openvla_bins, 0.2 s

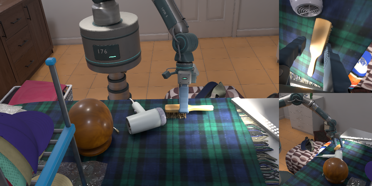R 171 55 1104, 0 97 24, 12 -23 97, 56. Camera 1446, -8 -85 -52

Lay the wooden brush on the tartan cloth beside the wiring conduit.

128 126 128 128 128 128 159
